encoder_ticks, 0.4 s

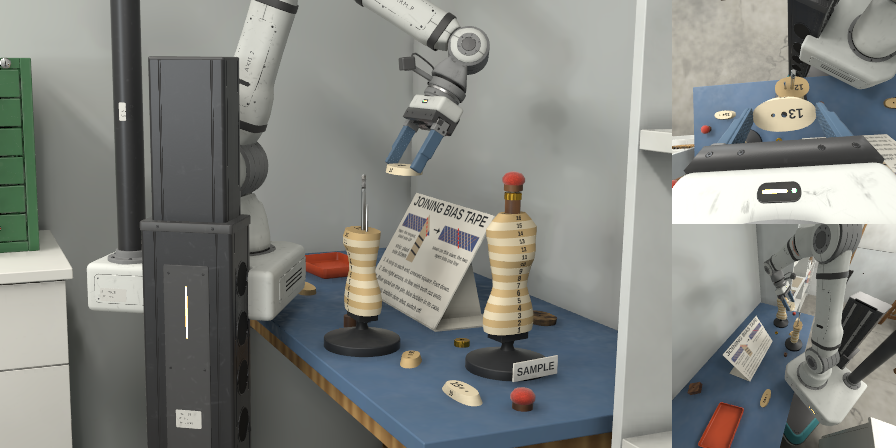R joints 97 12 111 -20 84 -33, -60 -348 326, -29 44 -85, 84 54 0, 89. Torso joints 486. Base. Camera -1707 -550 495, 97 19 -17, 19 -98 1
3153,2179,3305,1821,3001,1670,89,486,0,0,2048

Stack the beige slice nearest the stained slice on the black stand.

3200,2089,3416,1803,2969,1646,79,486,0,0,2048
